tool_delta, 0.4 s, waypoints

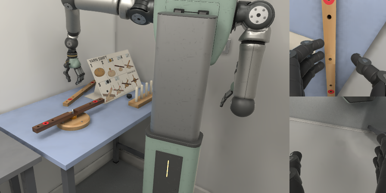R 541 572 1277, 0 100 1, -94 0 34, 126, tips 0 -75 145, 23 74 147, 0 74 147, -23 74 147. L -416 540 1475, 0 100 0, -96 0 29, 47, tips 0 33 145, 23 -32 147, 0 -31 147, -23 -31 146. Base. Camera 1477, 2 39 92, 100 -5 0

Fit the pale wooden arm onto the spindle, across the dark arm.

R500500500500500500500 L385483534499499494501t500500500i500500500m500500500r500500500 B500500500
